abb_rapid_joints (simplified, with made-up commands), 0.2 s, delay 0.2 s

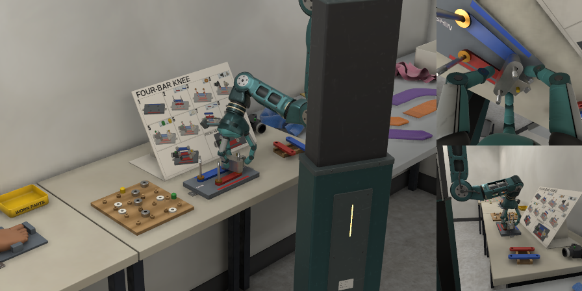R joints -33 -7 111 40 -102 99, 252 195 60, -1 -2 -100, 57 -82 1, 62, tips 0 -38 152, 34 20 152, -35 20 152. Torso joints 811. Base. Camera -1654 836 1052, 87 -27 -42, -30 -95 -1
MoveAbsJ [-33.4,-6.9,111.0,40.4,-102.3,98.7], v10, fine, tool0;
g_MoveTo 62.1;
Set_thumb [0.0,-38.4,152.4];
Set_index [33.9,19.6,152.2];
Set_middle [-35.1,20.2,152.2];
Set_torso [810.9];
Set_base [0.0,0.0,0.0];

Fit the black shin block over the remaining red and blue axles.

MoveAbsJ [-26.4,-7.3,120.4,41.9,-108.2,105.7], v200, fine, tool0;
g_MoveTo 62.9;
Set_thumb [0.0,-38.9,152.5];
Set_index [34.2,20.1,151.8];
Set_middle [-35.2,20.4,152.6];
